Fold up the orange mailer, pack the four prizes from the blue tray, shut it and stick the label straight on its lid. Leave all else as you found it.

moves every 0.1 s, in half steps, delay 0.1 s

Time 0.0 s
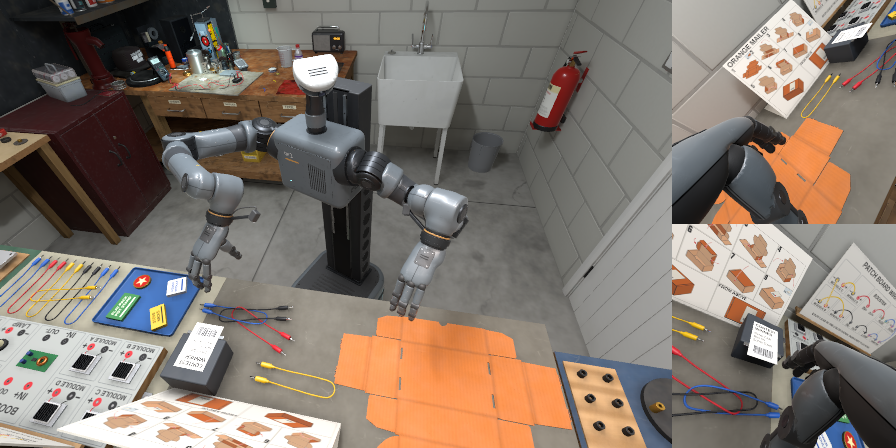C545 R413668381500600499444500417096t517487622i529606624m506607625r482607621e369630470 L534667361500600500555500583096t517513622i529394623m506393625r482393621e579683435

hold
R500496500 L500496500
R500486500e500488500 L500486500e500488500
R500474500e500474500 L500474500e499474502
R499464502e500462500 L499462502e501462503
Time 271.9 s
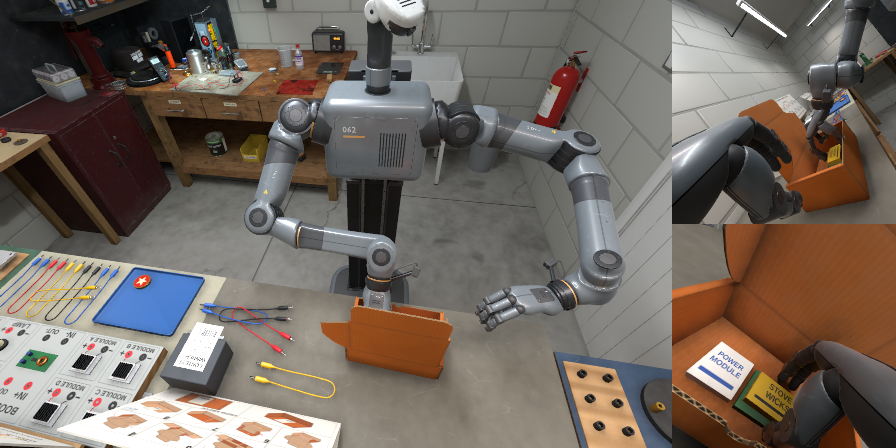C545 R516702352500600500477500403053t517512624i527580625m506581625r487540563e439656416 L579673346442581489579559515035t517479623i526428624m506427624r485427621e643620432

R498474499
R498432499
R493416503
R481430508e482480491
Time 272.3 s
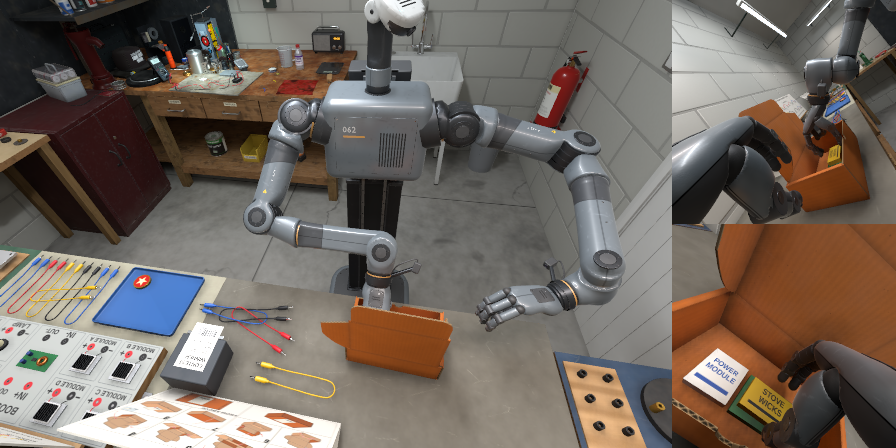C545 R516695352500600500477500403053t517512624i527581625m506581625r487540566e439655414 L579673346442581489579559515035t517479623i526428624m506427624r485427621e643620432

R470446510
R468452511
R454464514502502501500
R430478519502506501500
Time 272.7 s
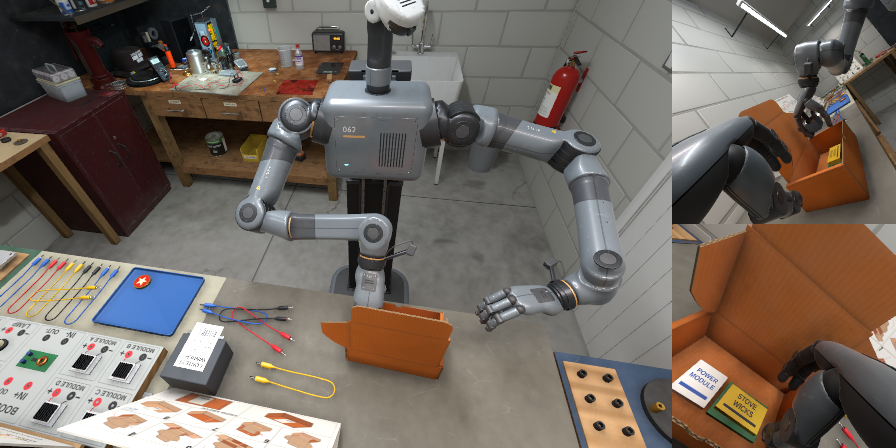C545 R511682354500600500477500403053t517512624i527581625m506581625r487540566e434651414 L579673346442581489579559515035t517479623i526428624m506427624r485427621e643620432

R415490526500510500500e434492544
R409494527500510500500 L497498501
R409494527500510500500
R410494525502510501500
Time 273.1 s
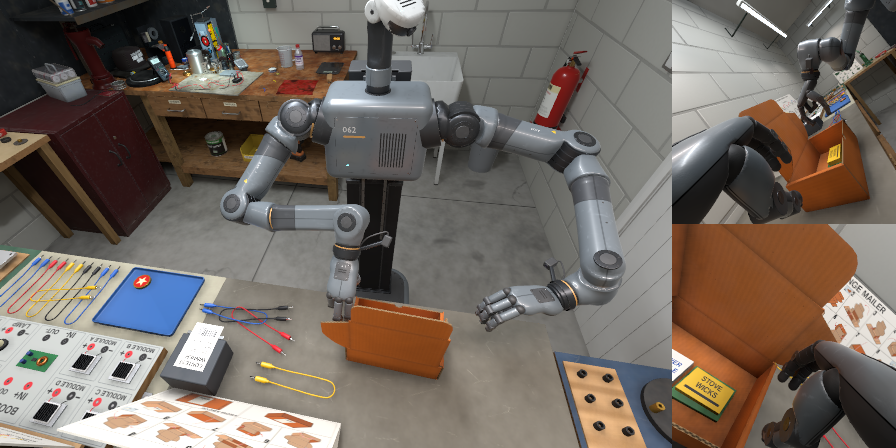C545 R494678359500600500471500404053t517512624i527581625m506581625r487540566e421650423 L579673346442581490579559515035t517479623i526428624m506427624r485427621e643620432

R407498526502512501500i500501500m500501500
R400502526502512501500e437468574
R395504528500514500500t500499500i500502500e437456581 L502500501
R392504528500514500500m500501500e443450587
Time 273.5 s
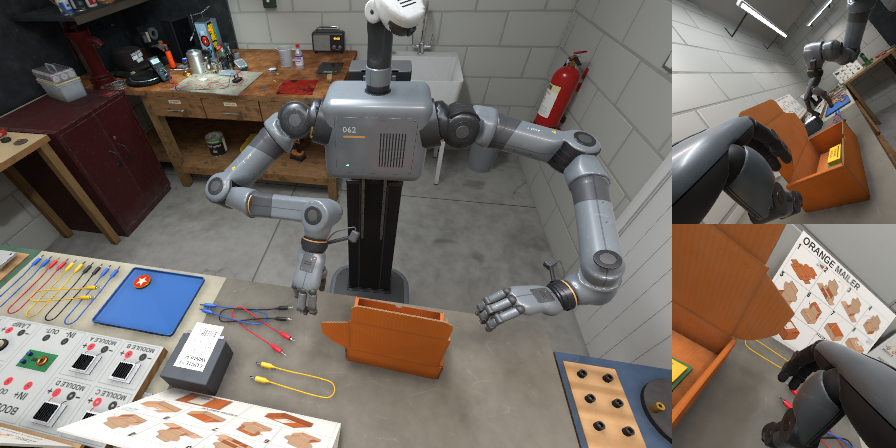C545 R473678364500600500463500407054t517512624i527582625m506582625r487540566e407645438 L579673346442581489579559515035t517479623i526428624m506427624r485427621e643620432

R391506530500514500500t500498500m500501500e453442586
R394506529502514501500t500499500i500501500e456432585
R394506529502514501500t500498500i500502500m500502500 L500500500
R392504528499514502500t500499500
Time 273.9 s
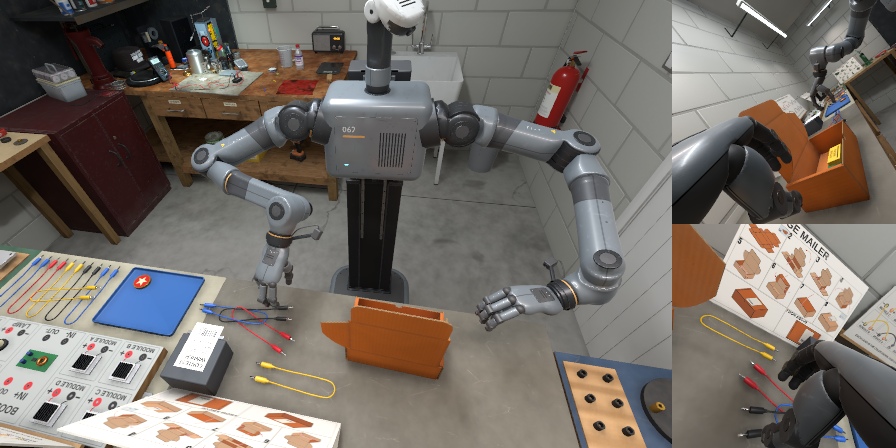C545 R449679371501600500454501411056t517510624i527583625m506583625r487540566e396632458 L579673346442581489579559515035t517479623i526428624m506427624r485427621e643620432

R391504530499514502500t500498500m500502500
R391506530500516500500t500499500
R400504526500514500500t500498500i500501500m500501500e504372533
R422504521502510501500t500499500e508402519
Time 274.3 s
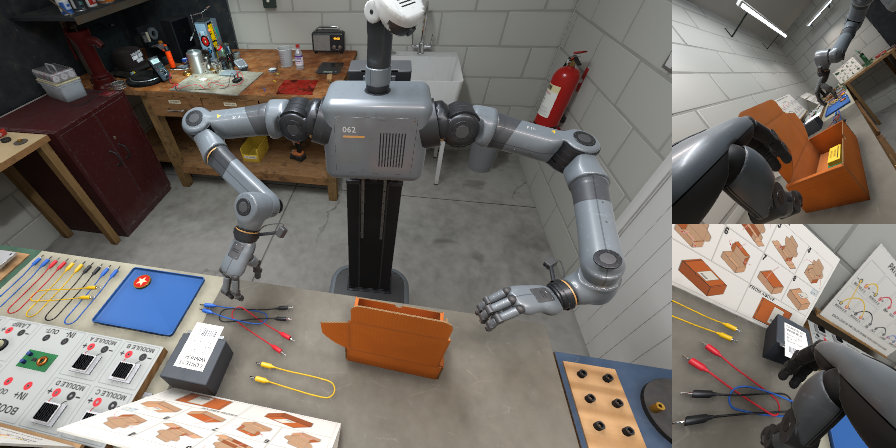C545 R426680377501600500444500417059t517509624i527585625m506585625r487540566e392611474 L579673346442581489579559515035t517479623i526428624m506427624r485427621e643620432

R439504517502508501500e506480532
R434504516500508500500t500499500i500501500m500501500
R413504524499512502500
R394504532499514502500t500498500i500502500m500502500 L497498501
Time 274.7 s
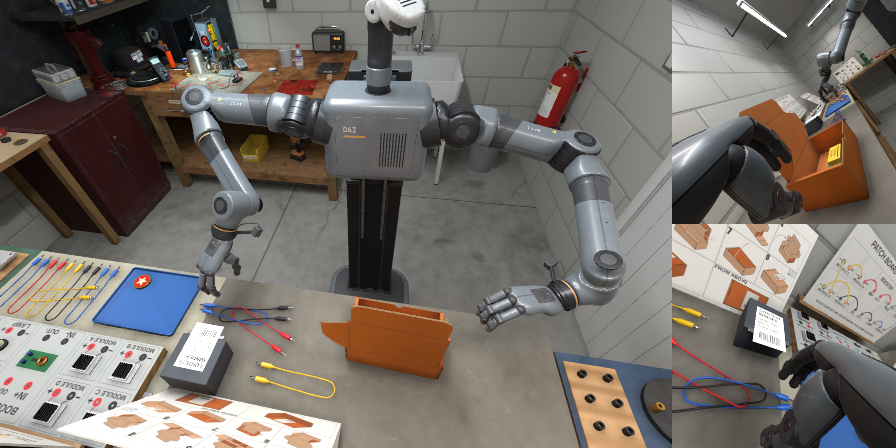C545 R410681381501600500439501421061t517508624i527585625m506585625r487540566e393602481 L579673346442581490579559515035t517479623i526428624m506427624r485427621e643620432

R390504532499514502500e513530557
R393506531502514501500t500498500i500502500m500502500e511514539
R395506528502514501500e510512530
R393504526499514502500e508512521
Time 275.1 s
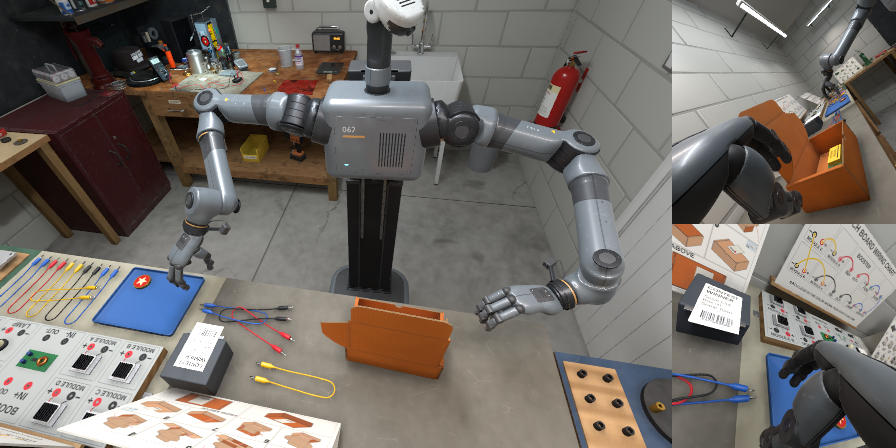C545 R387682388501600500431501427064t517506624i527587625m506587625r487540566e396609494 L578673346442581489579559515035t517479623i526428624m506427624r485427621e643621432

R392504528499514502500t500499500i500501500m500501500e504504512
R393506531502514501500t500498500i500502500m500502500e501500503
R393506531502514501500i500501500e498500496
R396506526499514502500m500501500e496498491
